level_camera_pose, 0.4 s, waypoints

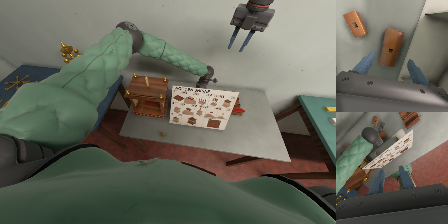R 281 259 466, 0 100 0, 85 0 -52, 36. L 256 712 597, 0 100 -1, -16 -1 -99, 81. Base. Head 9 59. Camera 1588, 0 86 51, 100 0 0
R570565367500600500585500448036 L564678399500600499484499401081 B500500500 E500500

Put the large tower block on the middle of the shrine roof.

L563696400500600499484499401081
